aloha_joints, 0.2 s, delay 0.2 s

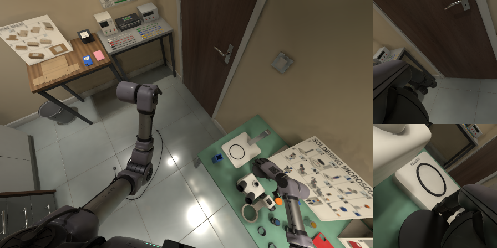R joints -11 34 91 58 -48 -58, 395 -429 63, 12 -13 -98, 72 69 -1, 89, tips 15 -3 125, 25 101 126, 5 100 125, -15 95 122, -38 95 107. L joints 26 -2 108 -2 -96 -1, 565 262 351, 0 0 -100, -100 0 0, 96, tips 15 12 123, 26 -105 124, 5 -106 125, -16 -106 122, -40 -102 103. Torso joints 611. Base. Head 13 65. Camera 219 14 922, 40 9 -91, 23 -97 0
[0.447, -0.032, 1.881, -0.031, -1.681, -0.010, 1.00, 0.015, 0.012, 0.123, 0.026, -0.105, 0.124, 0.005, -0.106, 0.125, -0.016, -0.106, 0.122, -0.040, -0.102, 0.103, -0.198, 0.588, 1.580, 1.015, -0.836, -1.018, 0.92, 0.015, -0.003, 0.125, 0.025, 0.101, 0.126, 0.005, 0.100, 0.125, -0.015, 0.095, 0.122, -0.038, 0.095, 0.107, 0.611, 0.000, 0.000, 0.000, 0.227, 1.142]

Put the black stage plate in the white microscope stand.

[0.447, -0.031, 1.882, -0.030, -1.682, -0.010, 1.00, 0.015, 0.012, 0.123, 0.026, -0.105, 0.124, 0.005, -0.106, 0.125, -0.016, -0.106, 0.122, -0.040, -0.102, 0.103, -0.085, 0.345, 1.649, 0.651, -0.971, -0.781, 0.77, 0.015, 0.014, 0.126, 0.025, 0.093, 0.128, 0.005, 0.091, 0.126, -0.016, 0.096, 0.122, -0.038, 0.095, 0.107, 0.611, 0.000, 0.000, 0.000, 0.227, 1.142]
